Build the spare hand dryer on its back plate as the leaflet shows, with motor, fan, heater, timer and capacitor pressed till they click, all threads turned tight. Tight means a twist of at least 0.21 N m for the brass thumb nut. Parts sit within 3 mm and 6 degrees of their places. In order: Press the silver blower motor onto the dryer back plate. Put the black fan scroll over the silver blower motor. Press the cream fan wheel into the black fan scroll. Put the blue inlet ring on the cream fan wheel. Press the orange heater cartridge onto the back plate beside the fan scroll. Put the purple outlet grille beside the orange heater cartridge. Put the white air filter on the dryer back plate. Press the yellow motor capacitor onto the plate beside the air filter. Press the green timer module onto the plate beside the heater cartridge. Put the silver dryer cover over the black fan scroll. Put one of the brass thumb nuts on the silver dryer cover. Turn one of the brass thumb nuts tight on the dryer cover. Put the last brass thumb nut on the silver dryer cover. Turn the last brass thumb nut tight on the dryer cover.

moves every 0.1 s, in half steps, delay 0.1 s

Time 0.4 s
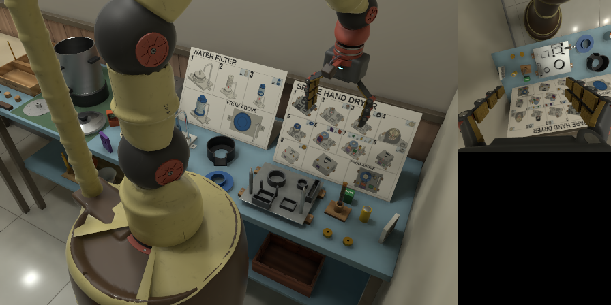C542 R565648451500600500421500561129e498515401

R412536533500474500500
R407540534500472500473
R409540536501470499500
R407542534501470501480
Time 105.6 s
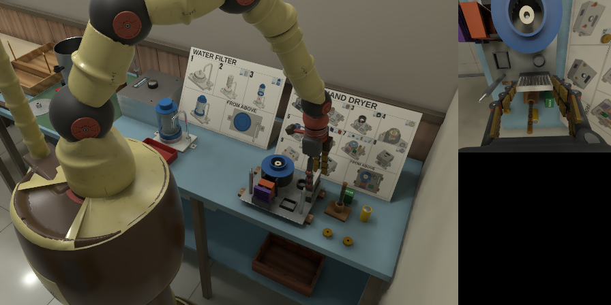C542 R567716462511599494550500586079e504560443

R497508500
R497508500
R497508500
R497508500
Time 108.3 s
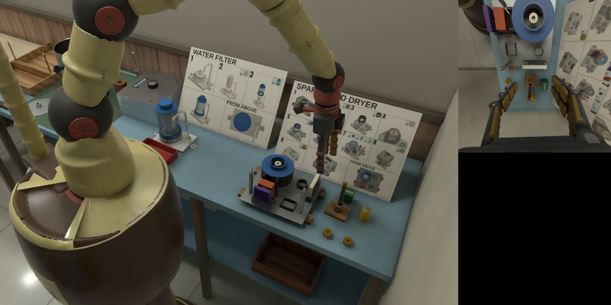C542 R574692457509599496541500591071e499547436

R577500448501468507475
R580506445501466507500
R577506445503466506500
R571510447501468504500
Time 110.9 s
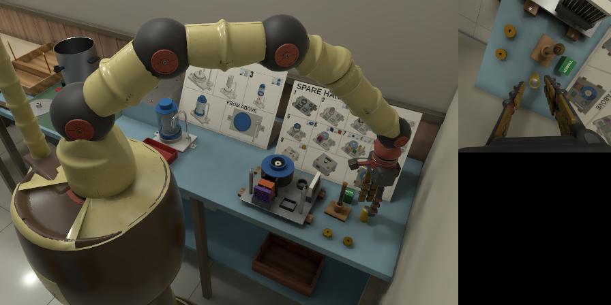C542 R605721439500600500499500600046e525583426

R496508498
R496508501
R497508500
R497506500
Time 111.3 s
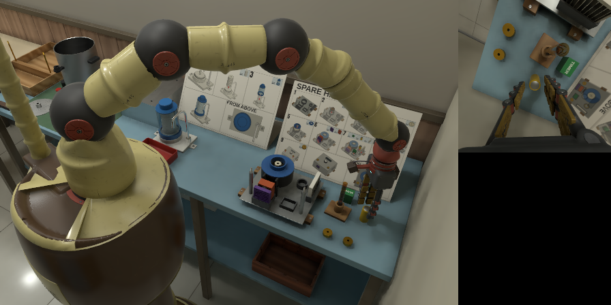C542 R604724439500600500499500600046e525585426

R497506500
R497508500
R497508500
R497506500
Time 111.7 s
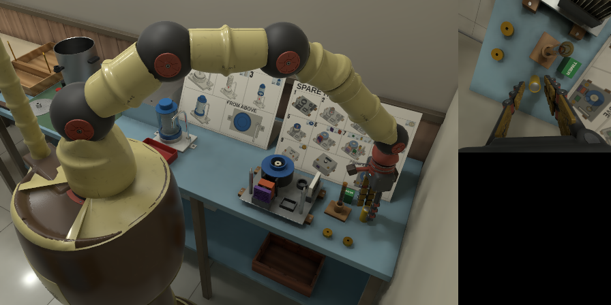C542 R604726439500600500499500600046e526587426

hold
hold
R497494500500502500470
hold
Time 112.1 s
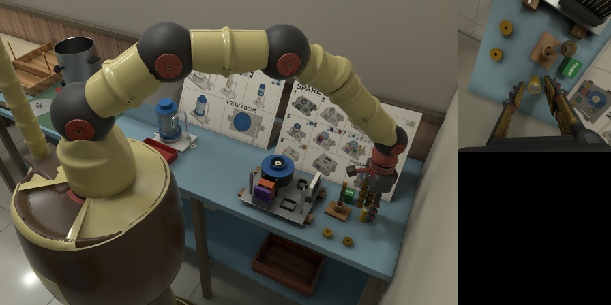C542 R604727439500600500500500600046e526588426

hold
hold
hold
hold
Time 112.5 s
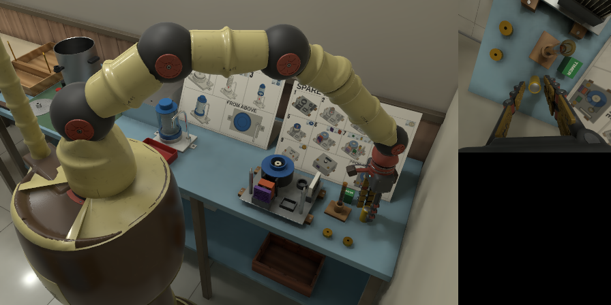C542 R604727439500600500500500600038e526588426

hold
hold
hold
hold
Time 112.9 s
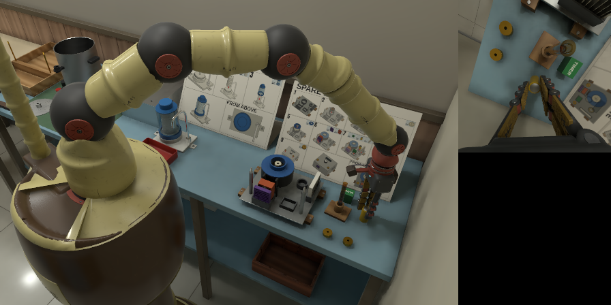C542 R604727439500600500500500600026e526588426

hold
hold
hold
hold
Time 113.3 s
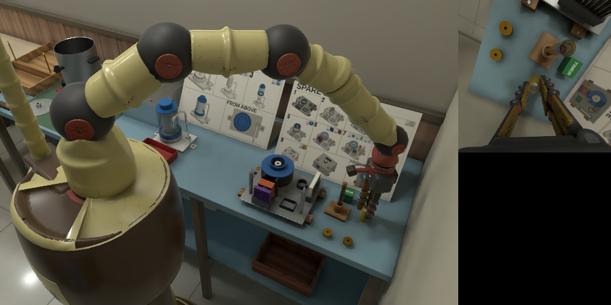C542 R604727439500600500500500600026e526588426

R497470500
R497442500
R497410500
R493398498500500500500
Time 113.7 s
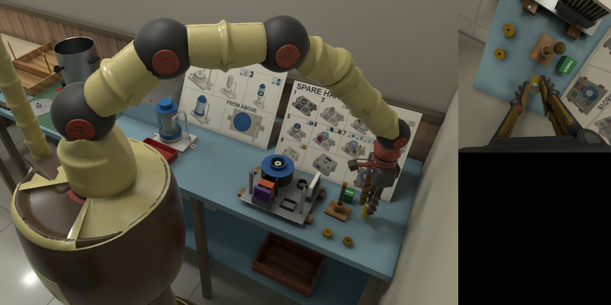C542 R604717439500600500500500600026e524580426

R497388500
R494392503
R485402510
R473418518
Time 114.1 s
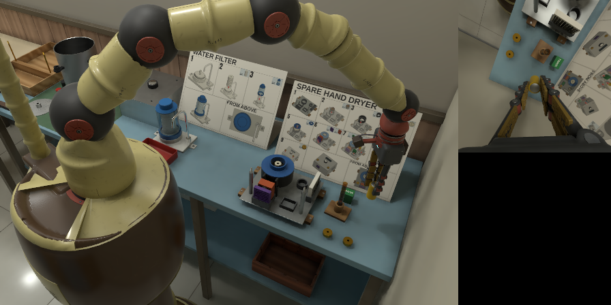C542 R603695440501600500500500600026e518564426

R457438527
R443454538
R428472548500500500500
R416488556
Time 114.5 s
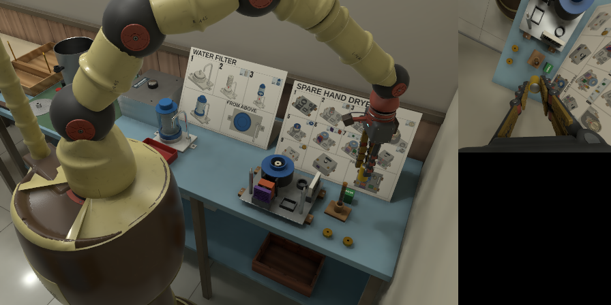C542 R592686448501600500500500600026e509553429

R410498561
R409500563
R410504561
R413508559
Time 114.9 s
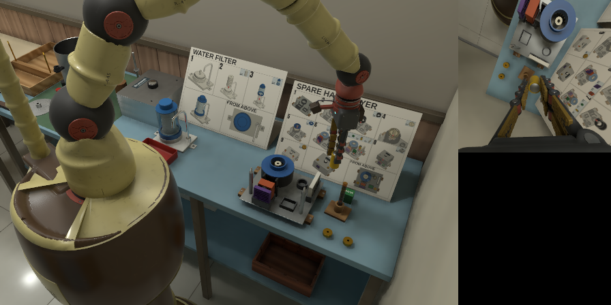C542 R573687461501600500500500600026e499545436

R424522549
R441538539
R460560525
R478570514
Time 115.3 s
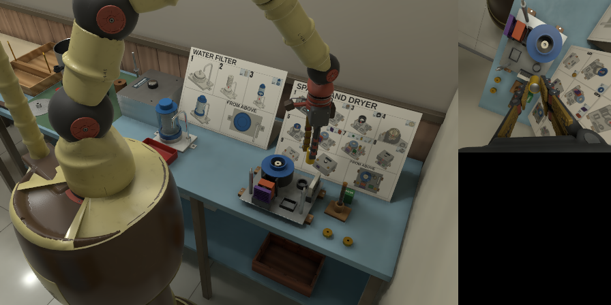C542 R561695470501600499500501600026e497547442

R488572505
R494566500
R496552498501498499500
R496540498
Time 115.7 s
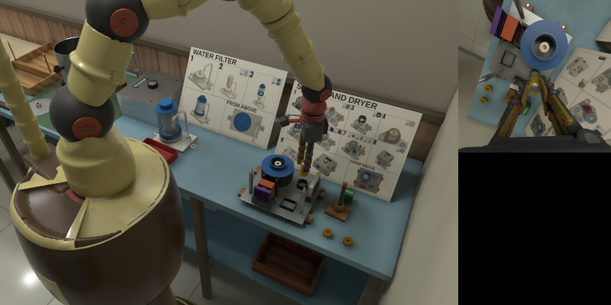C542 R560709470500600500500500600026e501554444

R497526500
R497516500
hold
hold
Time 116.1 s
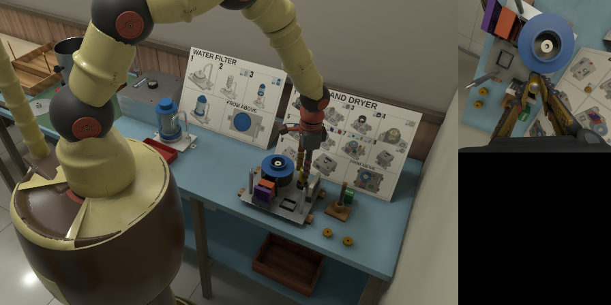C542 R559715470501600500499500600026e503559445

R497496500
hold
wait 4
R497498500
R497504500
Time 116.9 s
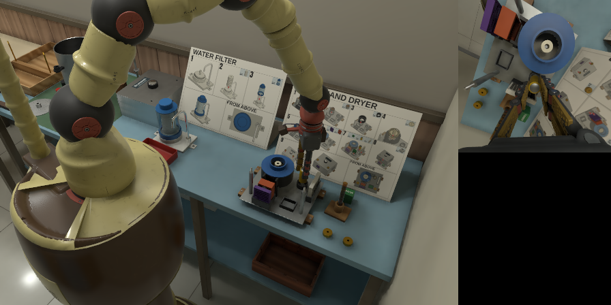C542 R559715470501600500499500600026e504559445

R497508500
R497508500
R497506500
R497506500
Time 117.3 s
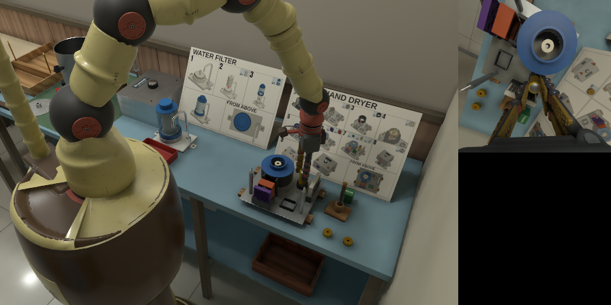C542 R559717470500600500499500600026e504561446

R497508500
R497508500
R497508500
R497510500
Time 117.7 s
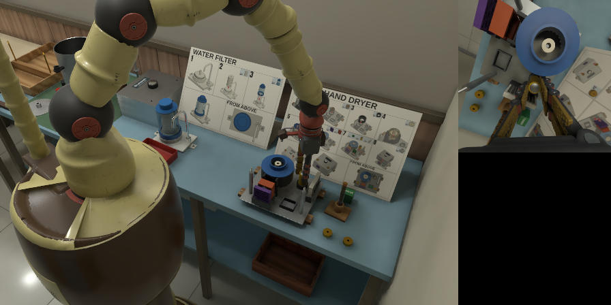C542 R559719470501600500499500600026e505562446

R497512500
R497510500
R497512500
R497516500
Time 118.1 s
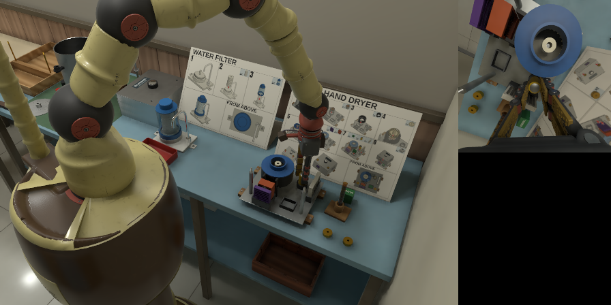C542 R559721470501600500499500600026e506564447

R497518500
R497518500
R497522500
R500498500500500500500
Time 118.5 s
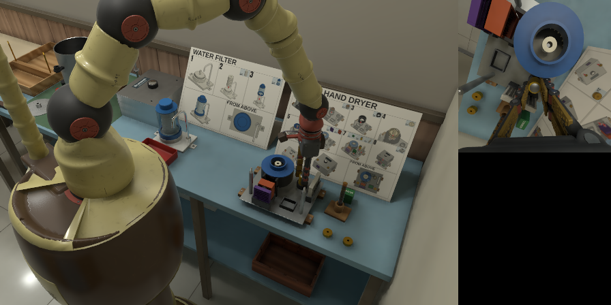C542 R560722470500600500499500600026e507566447

R497498500
hold
hold
hold
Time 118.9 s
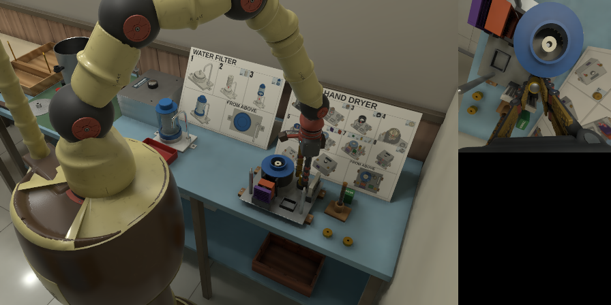C542 R560722470500600499499501600026e506565447

hold
R497498500501500499500
R497496500
R497494500
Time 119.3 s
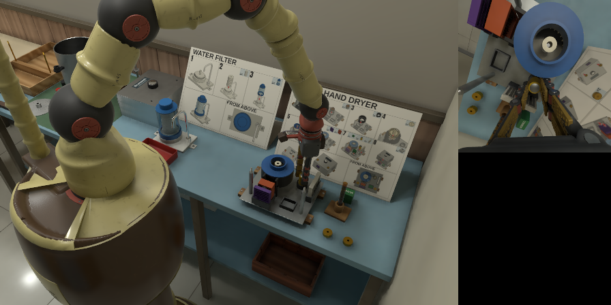C542 R560722470500600500499500600026e506565447

hold
hold
hold
R497494500501500499510
hold
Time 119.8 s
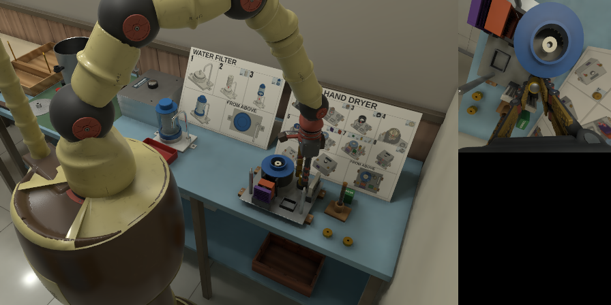C542 R560722470500600500499500600026e506564447

hold
hold
hold
hold
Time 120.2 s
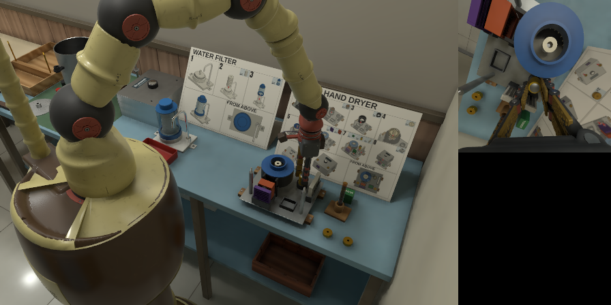C542 R560721470501600500499500600032e506564446

hold
hold
R497472500
R499446499499502501500
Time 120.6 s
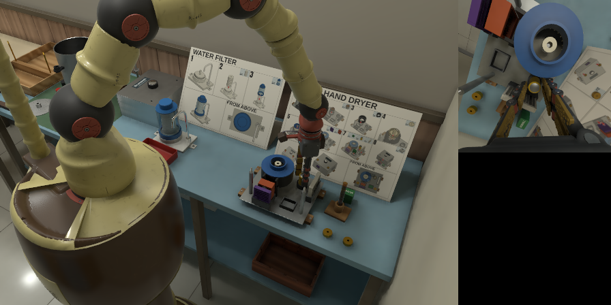C542 R559720470501600500499500600036e505563446

R512426495499506501500
R525426489499514501505
R552432480500524500500
R571442474500532500508
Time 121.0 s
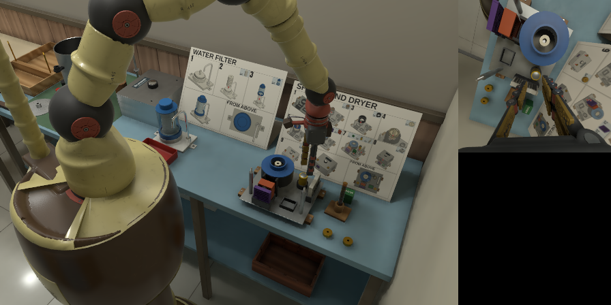C542 R566705468500600500510500600036e503555442

R578446470499536501500
R580448472500536500510
R572456473500534500500
R564468475500532500500
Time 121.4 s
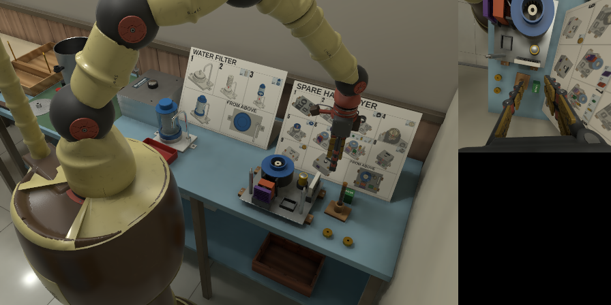C542 R583695462499600500535500594046e508556438

R554490479499528499500
R542514484499522499500
R528546489499514499500
R517566495500508497500
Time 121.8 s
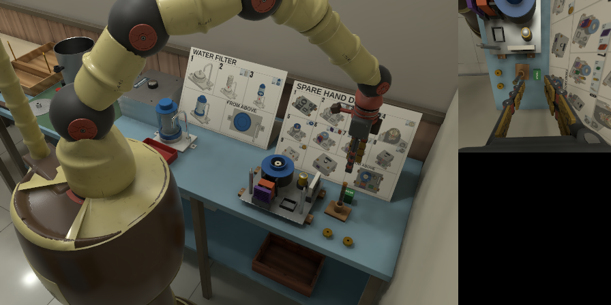C542 R593698459499600499550501586046e514563436

R506580497500502497503
R499580499
R494570500
R496552501501500499500
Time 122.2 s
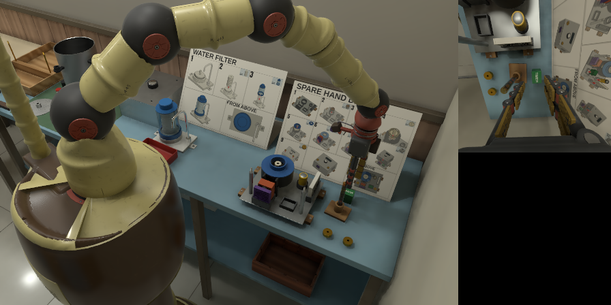C542 R594716458499600499551501586046e519575437

R496534501501500499503
R496520498
R497508500
hold
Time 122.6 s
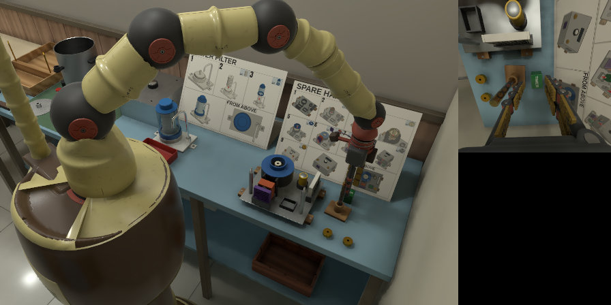C542 R594721458499600500551500586049e521579437

hold
hold
R497498500
R497502503
R500504506499498499500
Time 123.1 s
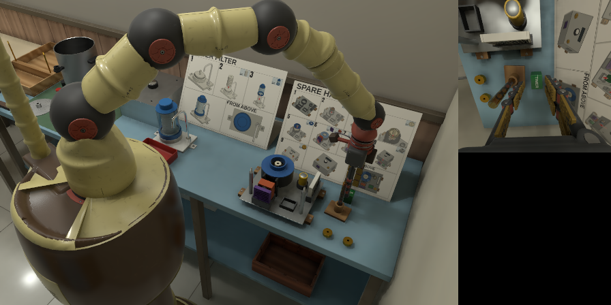C542 R594722459500600500551500586049e521580438

R501506507
R500506506
R496506501
R497506500501498499500
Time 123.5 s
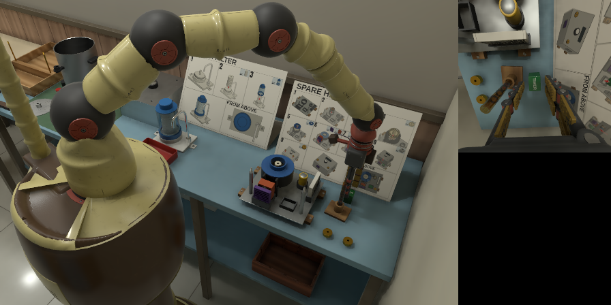C542 R595724460500600499551501586049e521582439

R496508498
R496508498500500500500
R497508500
R499506501
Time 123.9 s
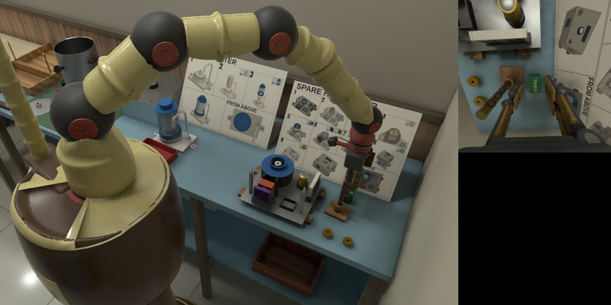C542 R595727460500600500550500587049e521583439

R497502500
hold
R496496498500500500469
hold
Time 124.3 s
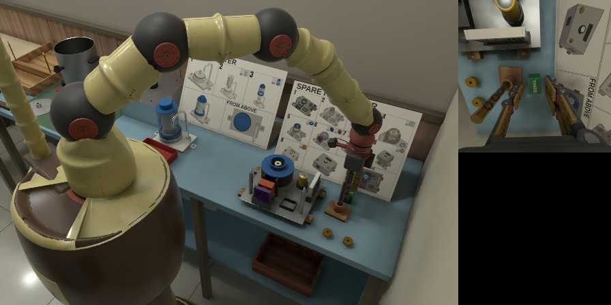C542 R595728460500600500550500587049e522585439

hold
hold
hold
hold
hold
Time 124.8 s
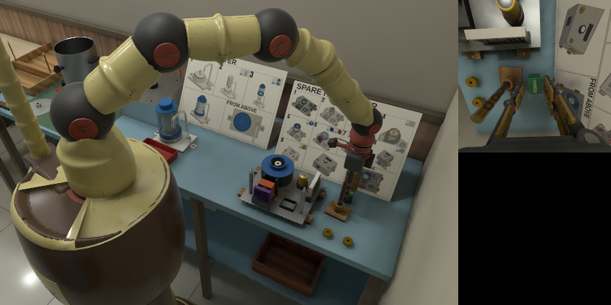C542 R595728460500600500550500587039e522585439

hold
hold
hold
hold
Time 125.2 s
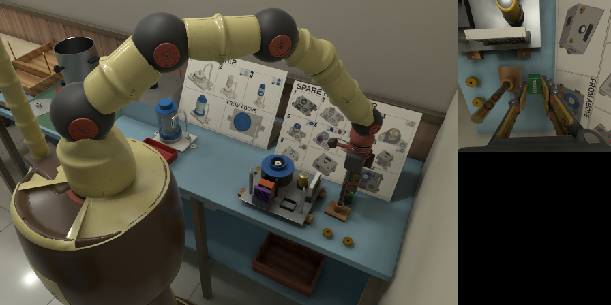C542 R595728460500600500550500587029e522585439

hold
hold
hold
R497470500
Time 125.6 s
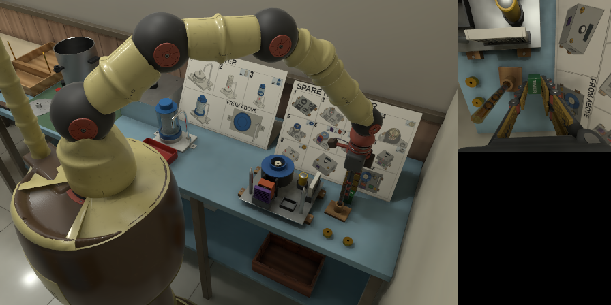C542 R595728460500600499550500587029e522585439

R497440500
R499410501
R494398500
R496388498
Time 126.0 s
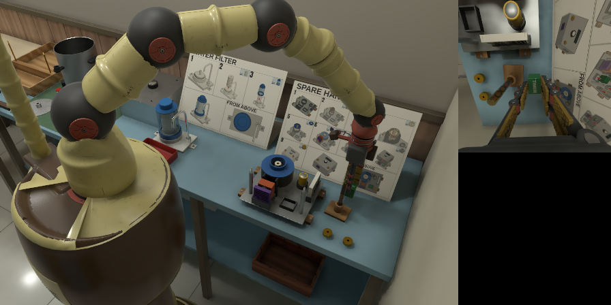C542 R595715460501600500550500587029e518572438

R493390498
R483400496501500501500
R469414495
R448434490
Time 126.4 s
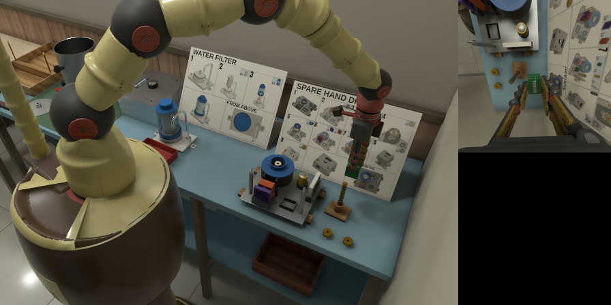C542 R592694459501600500550499587029e510557435

R431450486
R412470482
R402482480
R392492478
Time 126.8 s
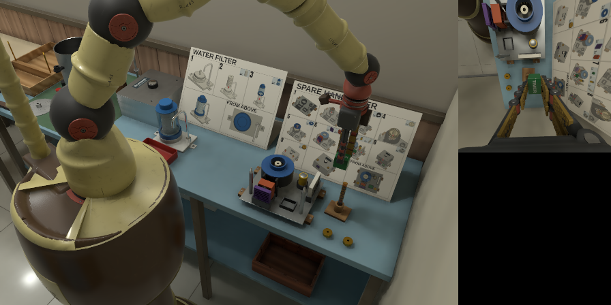C542 R577685456501600501550499587029e499544433

R391494477
R398504479
R410514481
R429534486
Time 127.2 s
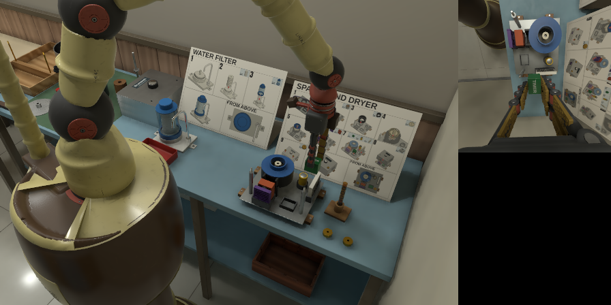C542 R555686451501600500550499587029e488536430

R447554488
R466570492
R482578498
R492576500
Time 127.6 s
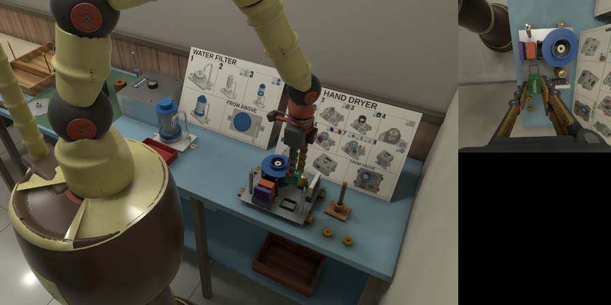C542 R546696449500600500550500587029e490540431

R494568500
R496554498
R496542498
R496528498
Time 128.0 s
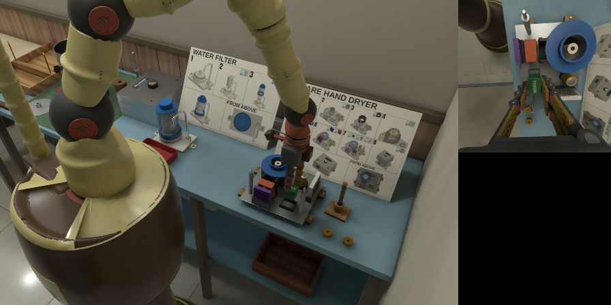C542 R545712449499600500550500587029e498550434

R497514500
R499504501
hold
hold
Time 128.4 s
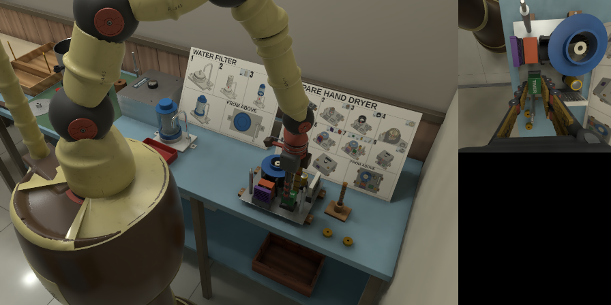C542 R545717449500600500550500587029e500553434

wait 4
R497498500
R497504497500498500500
R497508497
R497508497
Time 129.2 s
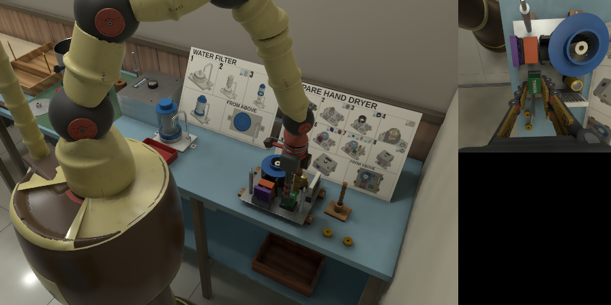C542 R545718449500600500549500587029e500554434

R497508500
R497508500
R496510498
R496510498
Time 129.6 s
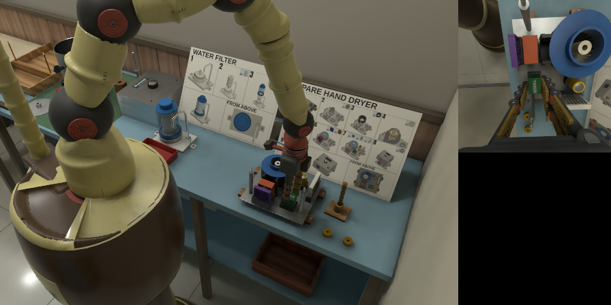C542 R545720449500600500549500587029e502556435

R496512498
R496512498
R496514498
R496518498
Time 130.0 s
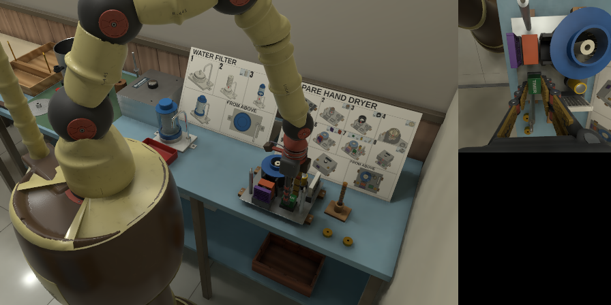C542 R545721449500600500549500587029e502557435

R496520498
R496518498
R497522497
R500498500
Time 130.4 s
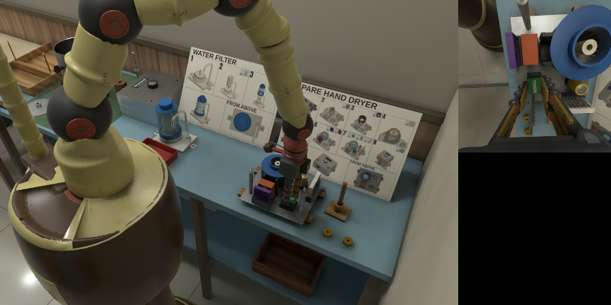C542 R545722449500600500549500587029e503559435

R499498499
hold
hold
hold
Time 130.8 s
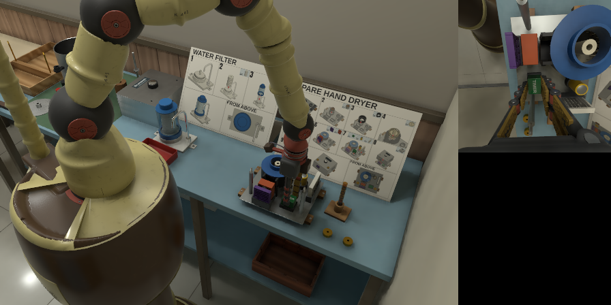C542 R545722449500600500549500587029e503558435

hold
R496496498
R496494498
hold
hold
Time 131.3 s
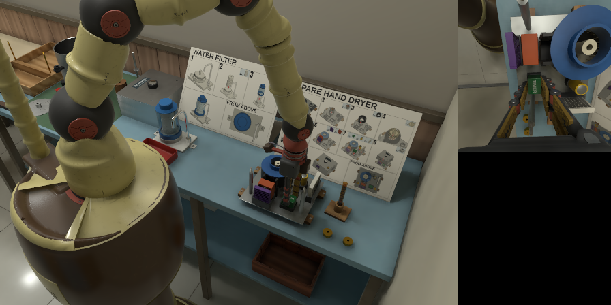C542 R545722449500600500549500587029e503558435

R496494498500500500510
R496494498500500500506
hold
hold
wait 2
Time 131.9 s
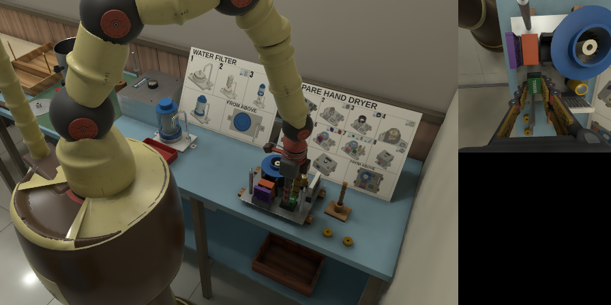C542 R545722449500600500549500587031e502558435

hold
hold
hold
hold
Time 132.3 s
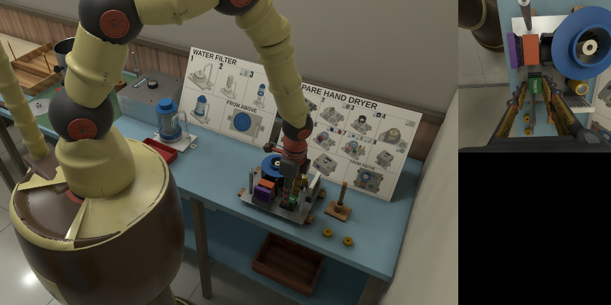C542 R545722449500600500549500587035e503558435

hold
R497472500
R497444500
R496418501
